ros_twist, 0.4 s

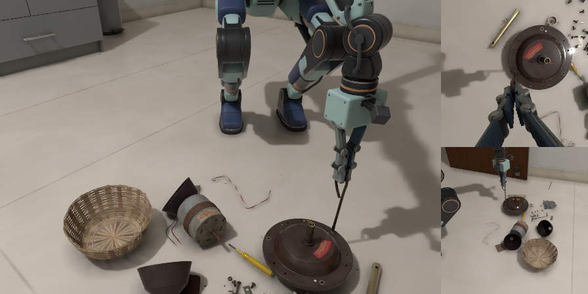R 576 45 211, 5 1 -100, 34 -94 1, 4. Camera 1139 -259 636, -85 7 -53, 8 100 0

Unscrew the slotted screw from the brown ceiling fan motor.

twist: {linear: {x: -0.001, y: 0.003, z: 0.017}, angular: {x: 0.00, y: 0.00, z: -0.29}}
gripper: {position: 0.000}
